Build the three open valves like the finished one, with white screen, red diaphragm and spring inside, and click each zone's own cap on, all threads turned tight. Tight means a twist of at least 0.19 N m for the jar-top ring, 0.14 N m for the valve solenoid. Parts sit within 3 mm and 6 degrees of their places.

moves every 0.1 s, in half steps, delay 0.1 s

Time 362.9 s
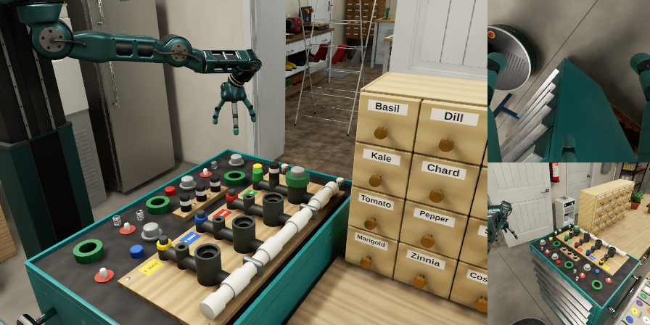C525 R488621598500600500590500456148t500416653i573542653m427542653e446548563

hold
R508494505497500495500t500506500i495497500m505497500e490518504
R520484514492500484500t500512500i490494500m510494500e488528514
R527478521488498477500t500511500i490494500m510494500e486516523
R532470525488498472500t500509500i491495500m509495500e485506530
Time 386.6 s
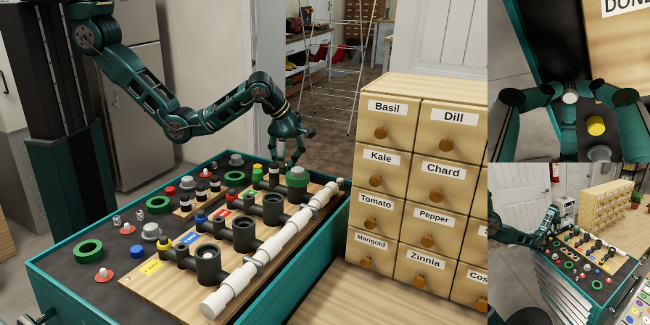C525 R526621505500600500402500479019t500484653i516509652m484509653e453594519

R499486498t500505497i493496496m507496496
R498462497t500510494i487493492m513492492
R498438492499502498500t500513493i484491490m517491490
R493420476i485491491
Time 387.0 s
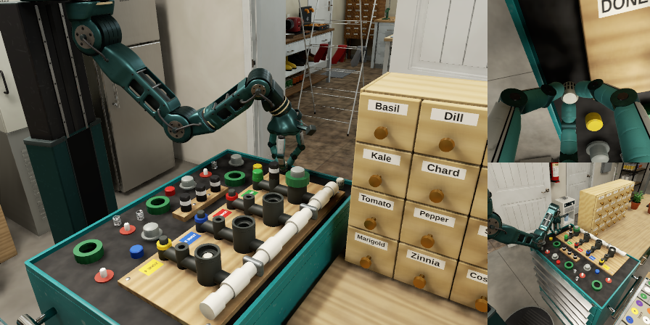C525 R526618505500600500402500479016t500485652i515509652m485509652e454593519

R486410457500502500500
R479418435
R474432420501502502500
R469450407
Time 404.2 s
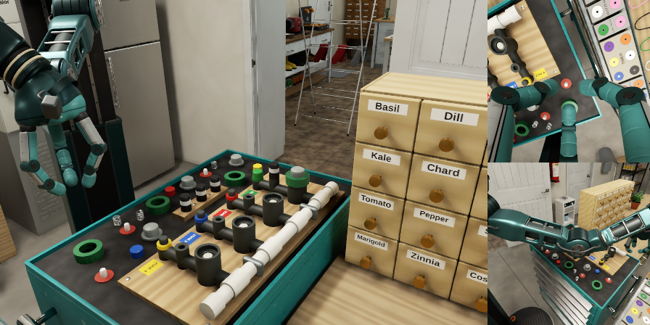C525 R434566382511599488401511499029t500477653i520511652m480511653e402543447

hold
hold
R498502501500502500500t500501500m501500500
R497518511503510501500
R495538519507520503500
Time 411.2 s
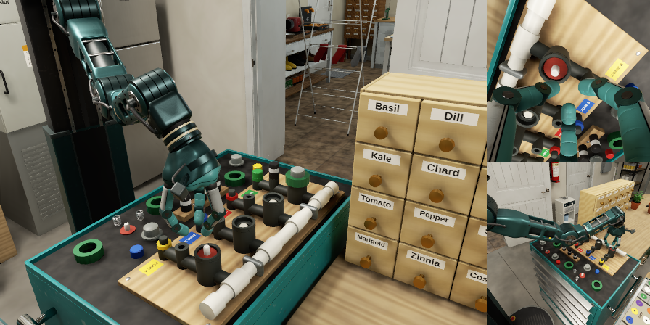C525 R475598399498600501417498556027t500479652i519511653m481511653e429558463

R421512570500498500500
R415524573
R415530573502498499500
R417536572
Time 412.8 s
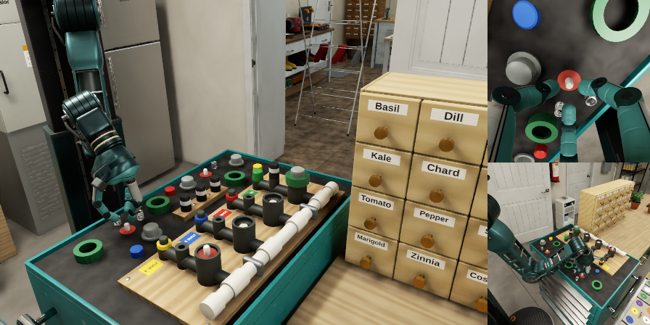C525 R430616438500600500416500554027t500479652i519511653m481511653e400596499

R499538498500498500500
R500536500t500505500i495497500m505497500
R500520500t500505500i495497499m505497499
R500510500t500505500i495497500m505497500
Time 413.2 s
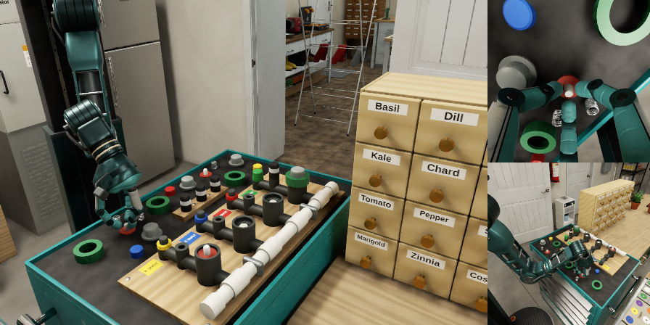C525 R430621438500600500415500553017t500483652i515508653m485509653e399597501

Rt500505500i495497500m505497500
Rt500505500i495497500m504497500
Rt500503498i496497497m504497497
R500496500t500508495i490494493m510494493
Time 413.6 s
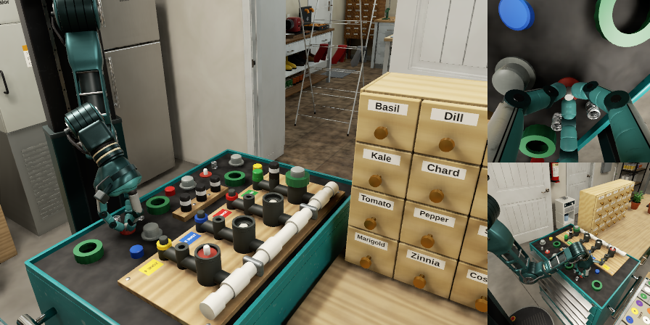C525 R430622438500600500415500553009t500487653i511506654m489507654e399598502

R502488499t500512493i484491489m516491489
R514466496t500512493i484491489
R530446491502498499500i485491490
R557438482
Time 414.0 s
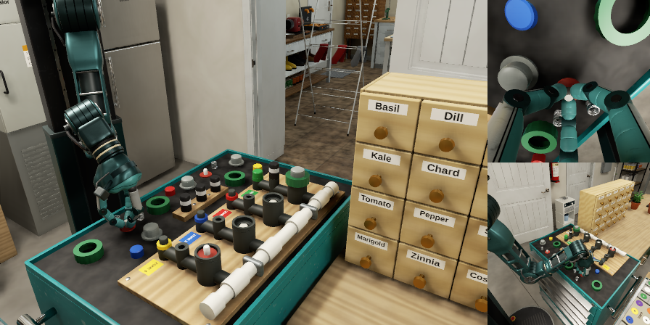C525 R431619438500600500415500553007t500488652i510506652m490506652e400597500

R582442473500498500500
R598452468500496500500
R604460467
R606468466500498500500
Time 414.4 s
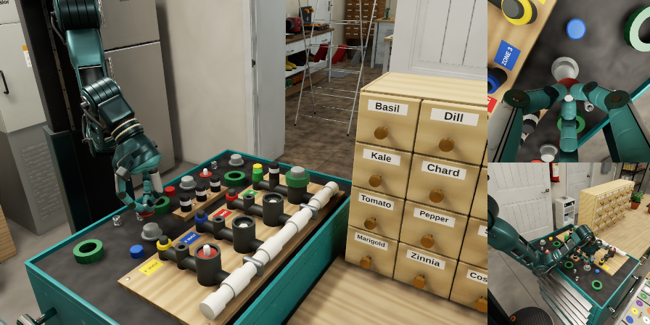C525 R447607432500600500414500551007t500488652i510506652m490506652e410590488

R607472465500498500500
R607478465499496498500
R607482465
R607490465497498499500
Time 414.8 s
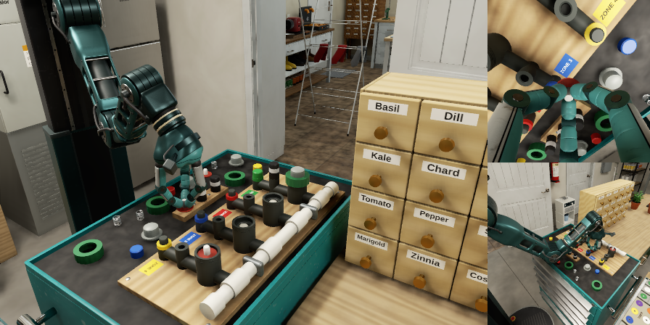C525 R470601425500600501413499550007t500488652i510506652m490506652e424579479

R607494465497498499500
R594504470499496498500
R574512476
R542512484
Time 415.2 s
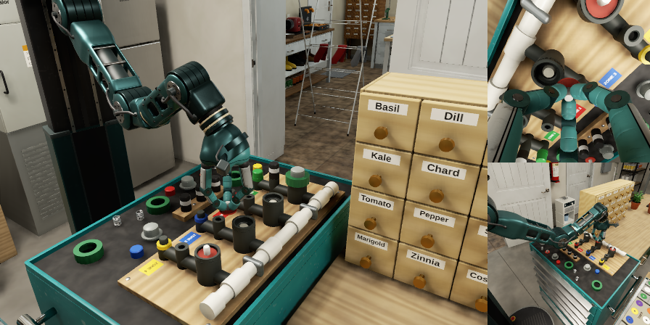C525 R492600418499600501412499548007t500488652i510506652m490506652e437565473

R512506493
hold
hold
hold
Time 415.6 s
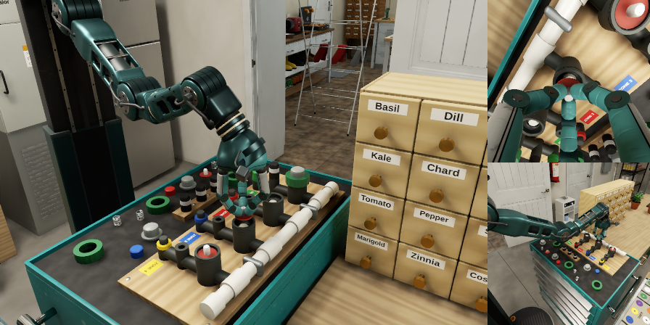C525 R498601416500600501412499547007t500488652i510506652m490506652e440560472

R501506497
R501512497503500501500
R499516498
R499518498
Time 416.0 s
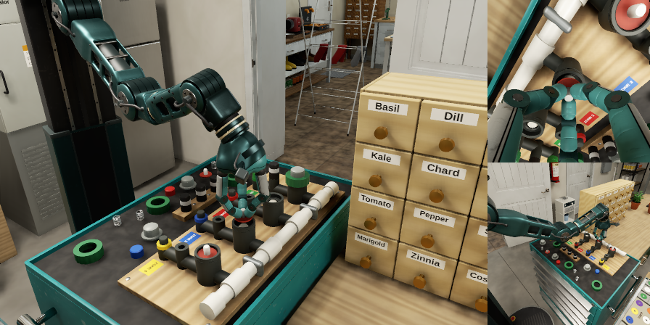C525 R497603416500600501412499547007t500488652i510506652m490506652e440560472

R498520501
R501516502
R500512500
hold
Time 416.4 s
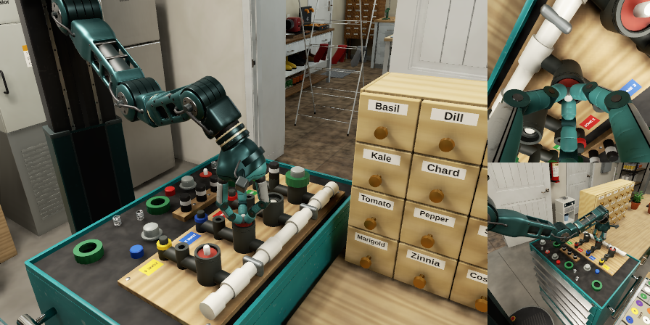C525 R497606416500600501412499547006t500488652i509505652m490506652e439561472

hold
Rm515490490
Rt500508496i489494494m512492493
Rt500503499i496498498m504497498
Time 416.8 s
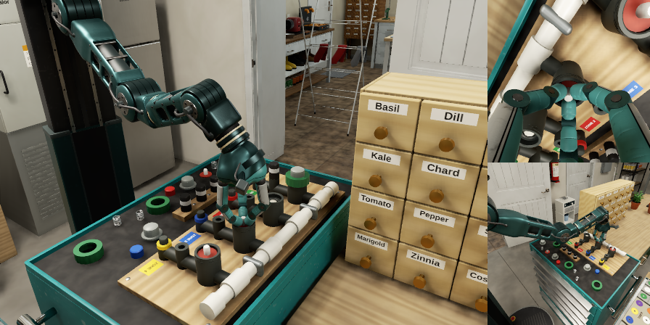C525 R497607416500600502412499547006t500488651i509505652m490506652e439561472

R500500500500502500500t500499500i501500500m499500500
Rt500499500m499501500
Rt500498500i501501500m498501500
R500500500t500498500i502501500m498501500
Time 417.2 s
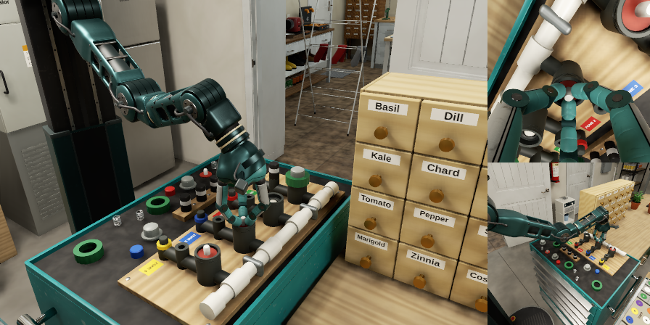C525 R497607416500600502412499548011t500486652i511506652m488507652e439561472

R499494503t500494500i506503500m495503500
R496472509500494500500t500491500i508505500m494503500
R493452523500486500500t500494500
R485450552500484500500i503502500
R475460578500484500500
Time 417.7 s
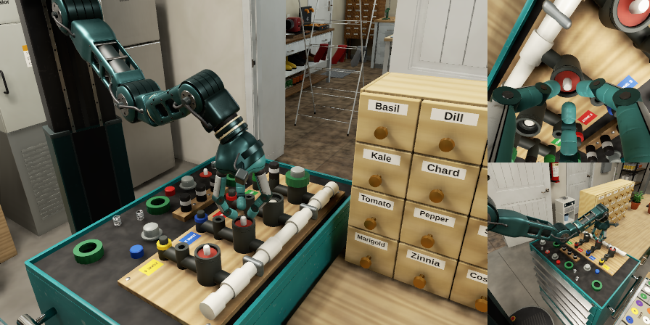C525 R497601418500600501410499544025t500478652i518510652m483510652e439562473

R470474593500482500500
R469488599501482502500
R470500600501484502500
R469506599501484502500
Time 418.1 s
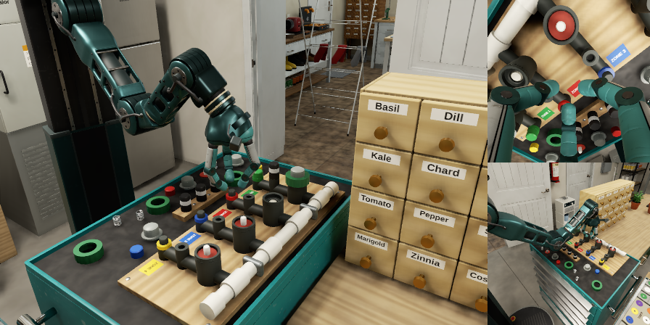C525 R491595437500600500405500532027t500478652i519511652m482511652e435574482

R469512599501484502500
R469516599503484501500
R469518599503484501500
R469520599501482502500
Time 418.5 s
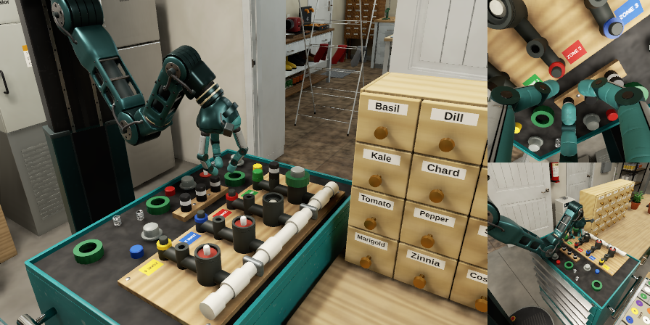C525 R484597458500600500402500521027t500478652i519511652m482511652e430584493

R471524598501482502500
R471528595503484501500
R470530593502484499500
R470532593500484500500
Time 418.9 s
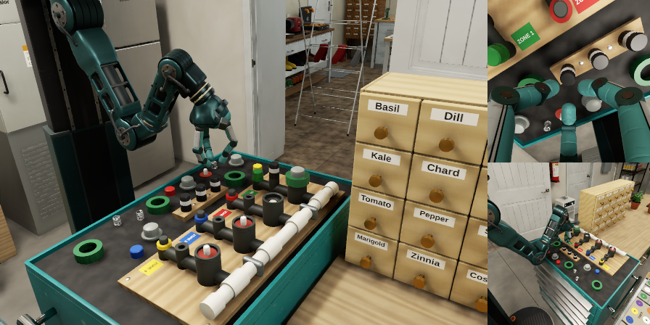C525 R478602478500600500400500508027t500478652i519511652m482511652e423593505

R472536592500484500500
R472540588501484502500
R477544573501484502500
R484542554502484499500
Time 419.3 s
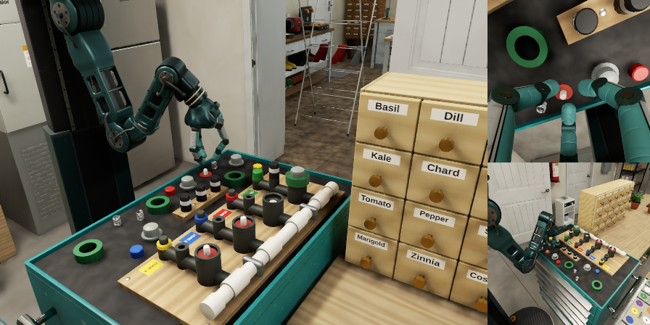C525 R471610498500600499400500496027t500478652i519511652m482511652e411599518

R492528529502490499500
hold
R500502500
hold
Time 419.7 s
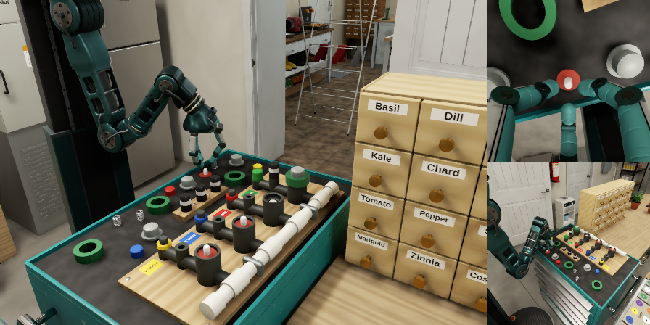C525 R469616506500600500401500489027t500478652i519511652m482511652e404601522

R500502500t500502500i498499500m502499500
R500518500t500504500i497498500m504498500
R500536500i497498500
R500534500t500504500i496498500m504497500
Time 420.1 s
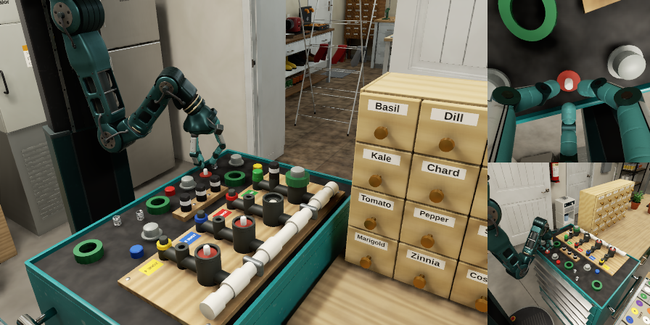C525 R469617506500600500401500489024t500480652i517510652m483510653e403601522

R500522500t500504500i496498500m504497500
R500510500t500504500i496498500m504497500
Rt500504500i496498500m505497500
Rt500504500i496498500m505497500
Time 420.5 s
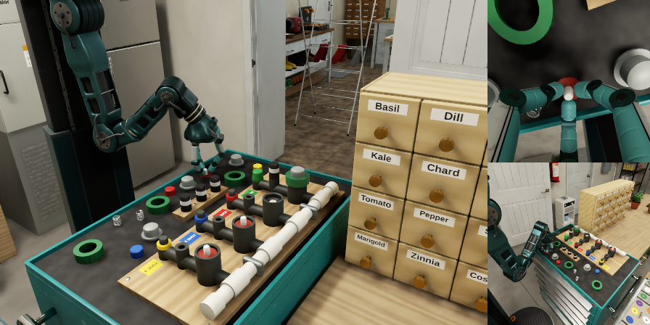C525 R469623506500600500401500489013t500485652i513508652m488507653e400601524

Rt500504500i496498500m505497499
R500496500t500502499i496498498m504497497
R501488497t500507496i490494494m510494493
R509470485t500511493i485491490m516491489
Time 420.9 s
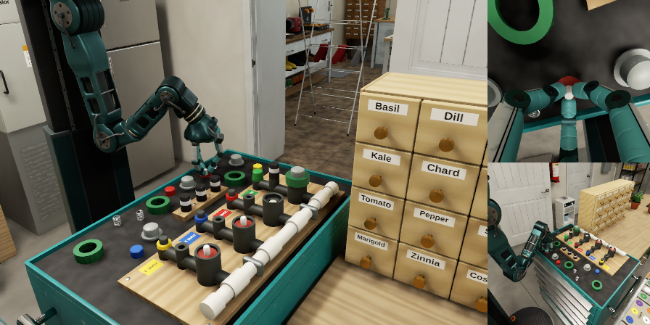C525 R469622506500600500401500489009t500487653i512507653m490506653e400601524

R520454471t500512493i485491490m516491489
R536448448
R548450426m515491490
R557458416
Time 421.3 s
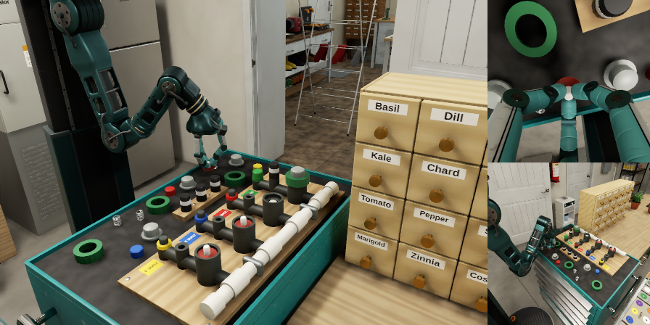C525 R473614499500600500401500489007t500488651i510506652m491505652e410599518

R559464412m515491491
R559470412
R559474412
R558476411
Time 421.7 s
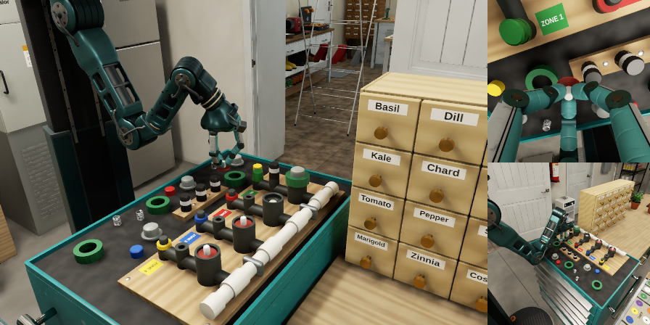C525 R486606481500600501401500489007t500488651i510506652m491505652e426591505

R558480411
R560482410
R560486410
R560488410
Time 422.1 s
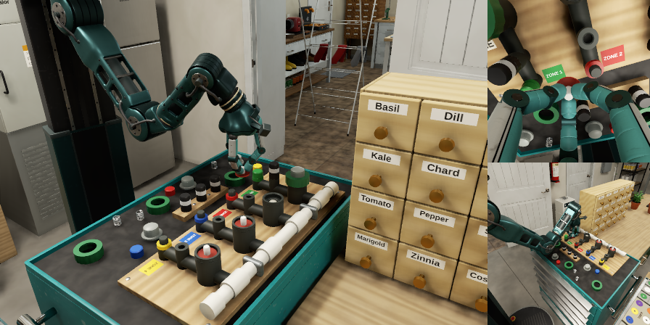C525 R498602462499600501401499489007t500488651i510506652m491505652e437580493

R559492412
R552502424
R542510439
R526510466
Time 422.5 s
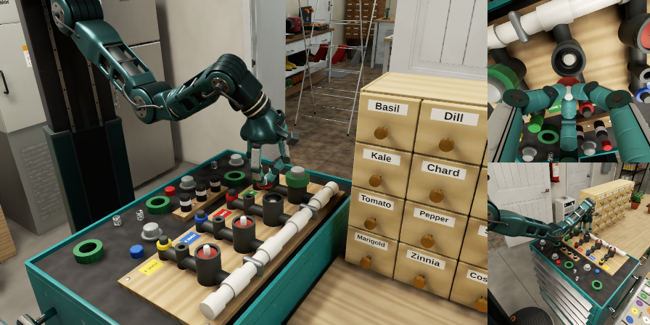C525 R510600444499600501401499489007t500488651i510506652m491505652e445564481

hold
hold
hold
hold
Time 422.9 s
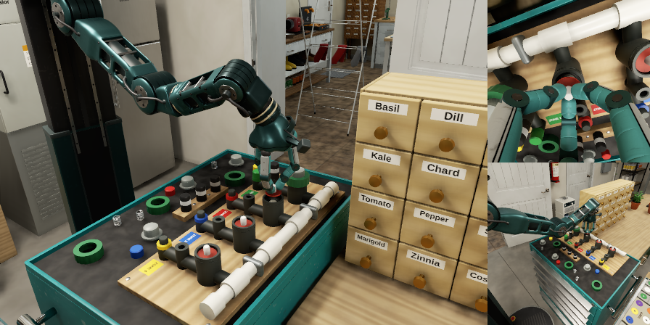C525 R514601439500600500401500489007t500488651i510506652m491505652e447559479

R500508500
R500512500499500503500
R500516500
R500516500
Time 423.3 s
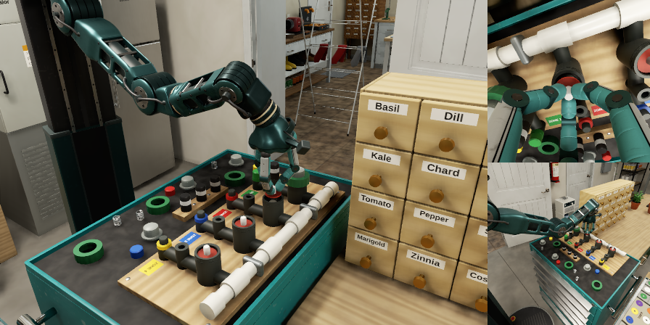C525 R514603439499600500401499489007t500488651i510506652m491505652e447559479

R498518501
R498518501
R500512500
hold
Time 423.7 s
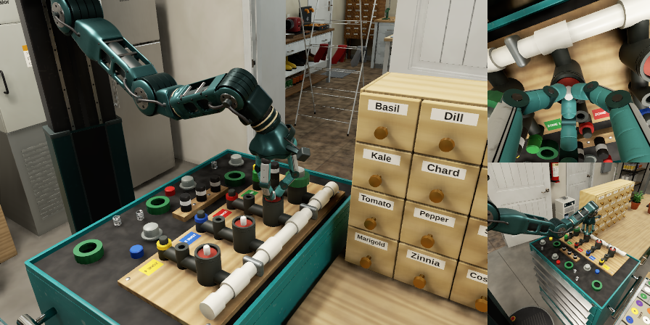C525 R513606439499600500401499489007t500488651i510506652m491505652e447560480

hold
hold
R500500500500502500500t500506498i492495496m508495496
Rt500501500i499500500m501500500
R500500500500502500500t500499500i501500500m499500500
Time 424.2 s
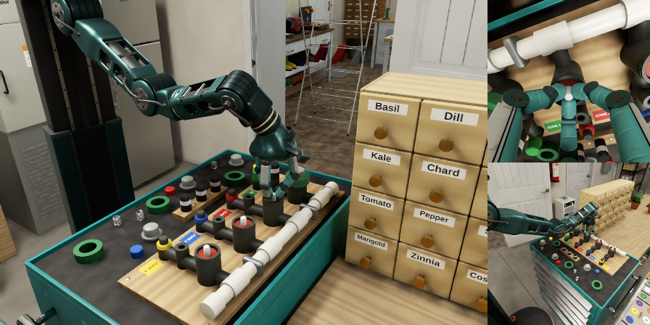C525 R514607439499600500401499489007t500488652i510506652m491505652e447560480

R500500500t500498499i501501499m499501499
Rt500498499i501501499m498501499
R500494500t500497500i502501500m498501500
R495472510t500494500i505503500m493504500
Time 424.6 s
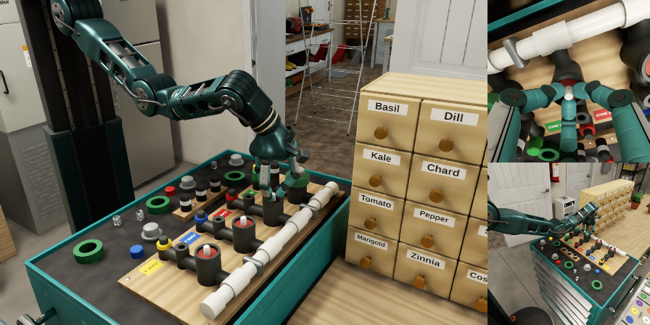C525 R514607439499600500400499490011t500485651i512507652m489506652e447560480

R489450523t500495501
R474452553
R461464578502498499500i502501501
R454484594
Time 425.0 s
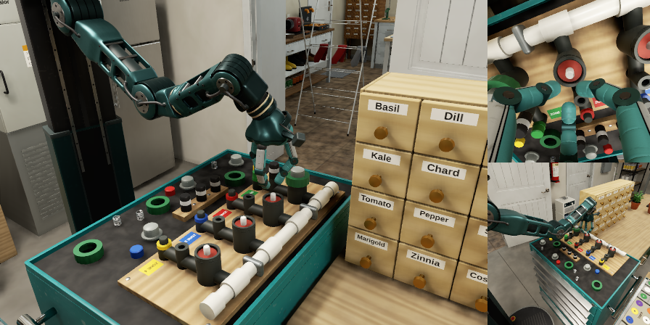C525 R511599445499600499400499490023t500480652i517510652m483510652e446564482

R452498597
R452510597
R451516596
R452522595501498502500
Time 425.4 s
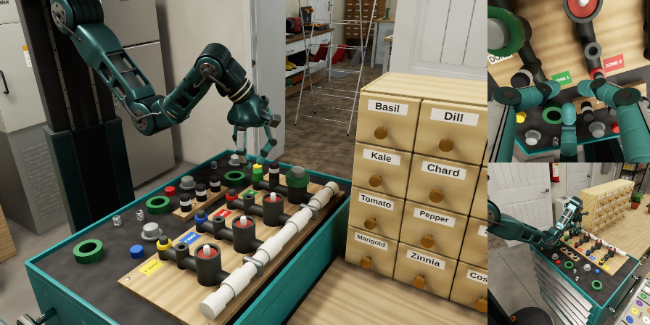C525 R501597465500600500401500489025t500480652i518510653m482510652e439578494

R452524595
R452528595
R454530594
R454532594
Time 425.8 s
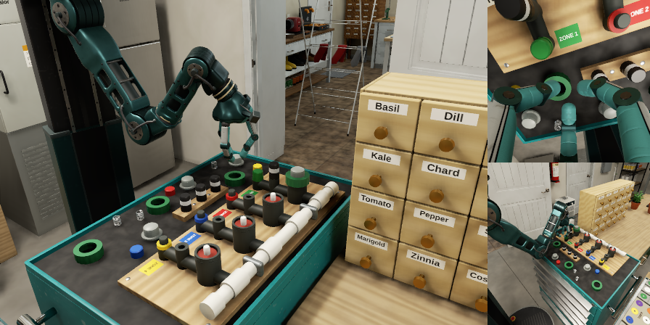C525 R491602485500600499401500489025t500480652i518510653m482510652e430589506

R455534591501498502500
R456536590
R457536587
R460536576
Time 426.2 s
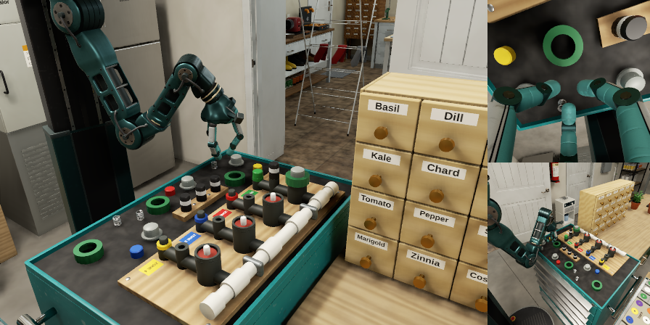C525 R481609504500600499401500488025t500480652i518510653m482510652e418597518

R469534561502498499500
R483522534
hold
hold
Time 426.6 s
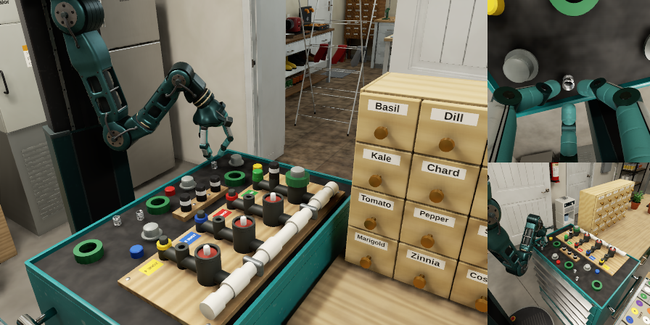C525 R474616517500600500401500487025t500480652i518510653m482510652e407600524

R502500499
R500504500
R498522501
R498540501
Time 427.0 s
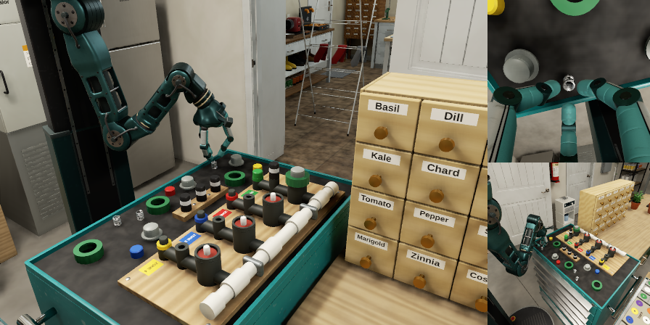C525 R474616517500600500401500487025t500480652i518510653m482510652e407600524

R500536500
R500524500
hold
hold
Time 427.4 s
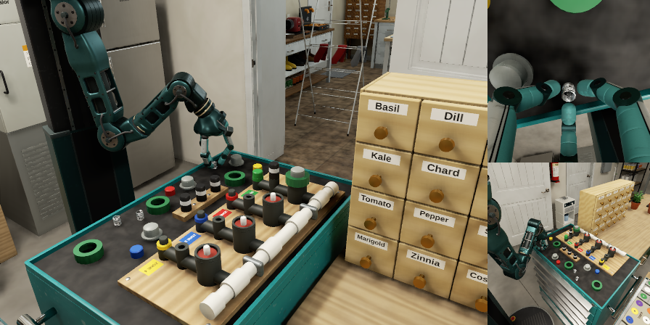C525 R474623518500600500401500487025t500480652i518510653m482510652e402601525

R500500500
hold
Rt500503500i497498500m502499500
Rt500505500i495497500m504498500
Rt500505500
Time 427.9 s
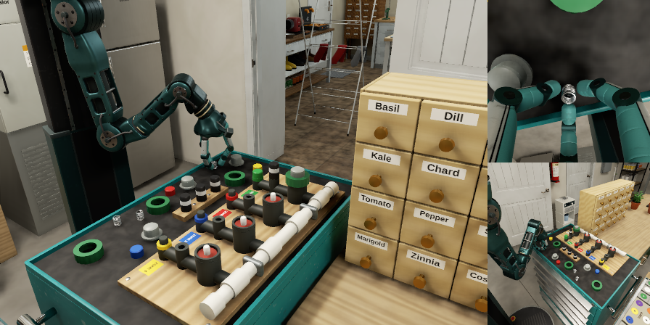C525 R474623518500600500401500487022t500481652i517510653m483510652e402601525

Rt500505500i495497499m504498500
Rt500505500i495497499m504498500
Rt500501499i498499499m501499499
Rt500505497i492496496m507496496
Rt500510494i486492492m513493492
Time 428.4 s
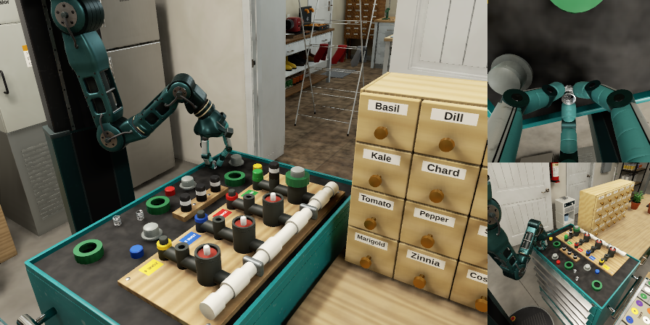C525 R474623518500600500401500487014t500485653i513507653m486508653e402601525

Rt500513494i483490490m516491491
R500496500t500512494i484491490
R501488497
R508472483500502500500
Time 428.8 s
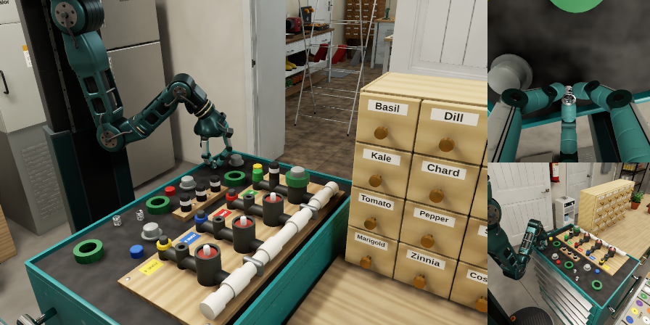C525 R474623518500600500401500487012t500486652i512507652m487508651e402601525

R518460464
R530456442
R540458424
R544462415
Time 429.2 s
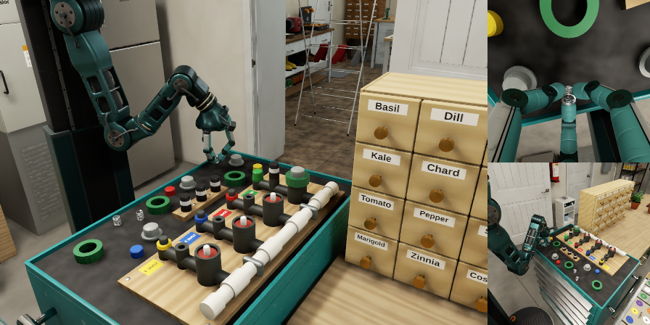C525 R478616510500600500401500488012t500486652i512507652m487508651e411599522

R544466410
R544470410
R544472410
R545474412
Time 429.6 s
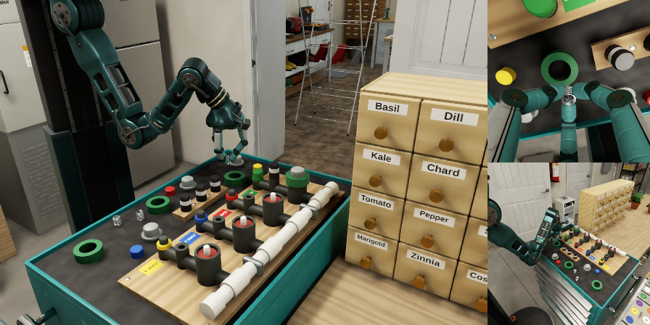C525 R487608492500600501401500488012t500486652i512507652m487508651e424593511

R546476411497502499500
R545478409
R545478409
R544480410
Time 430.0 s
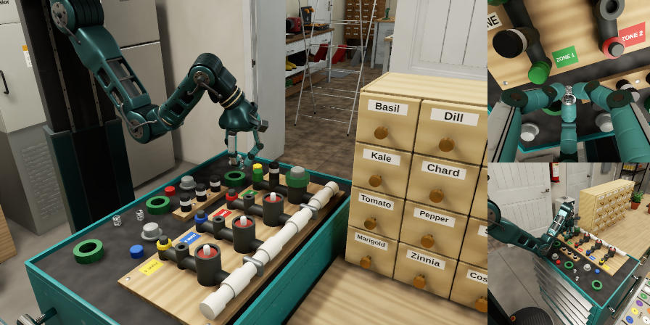C525 R497603472499600500401499488012t500486652i512507652m487508651e435584499

R545482409
R547486408
R546490411
R541498421
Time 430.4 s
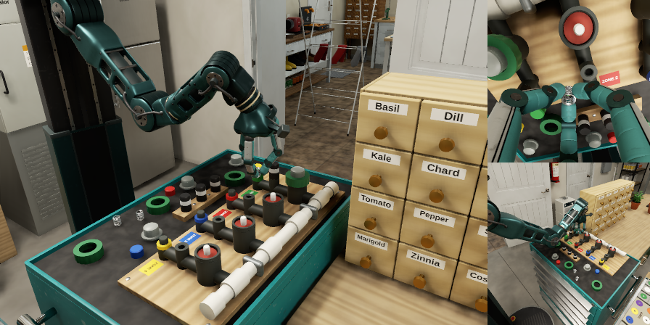C525 R507599453499600500401499488012t500486652i512507652m487508651e443571487

R530506437499502498500
R517506466
R505502490
hold
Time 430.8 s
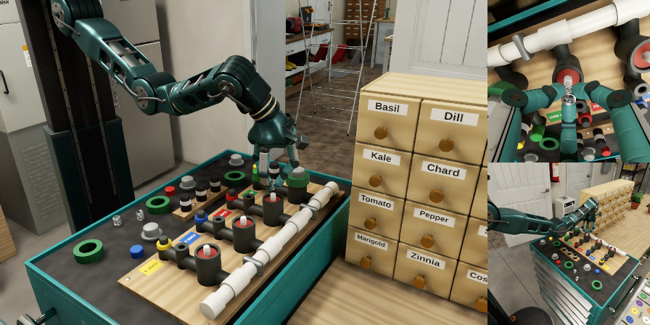C525 R513600439499600500401499489012t500486652i512507652m487508651e448559479

hold
R503506501495500503500
R504512500491500505500
R504518500493500504500
